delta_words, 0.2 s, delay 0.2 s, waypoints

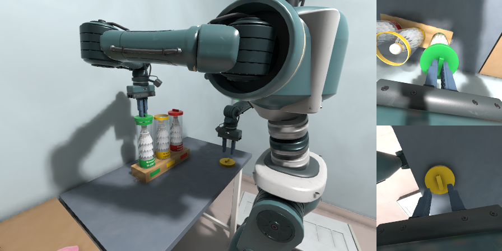R 208 385 818, -1 100 -1, -78 0 63, 34. L -196 164 723, -1 100 0, -61 0 -80, 9. Base. Camera 461, 0 29 96, 100 0 0

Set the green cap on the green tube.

R up 1 L down 6 tipaway 0 close 3 B500500500
